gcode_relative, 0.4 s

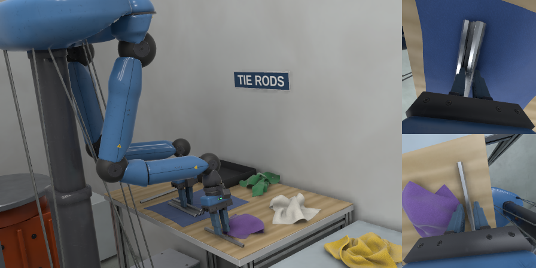R 265 -309 893, -1 -18 -98, -100 3 0, 23. L 345 2 887, 0 0 -100, 100 -1 0, 20. Base. Camera -632 -1452 1544, 58 78 -22, 79 -61 -9

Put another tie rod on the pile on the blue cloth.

T1 G91 G1 X-0.2 Y-0.1 Z-16.8
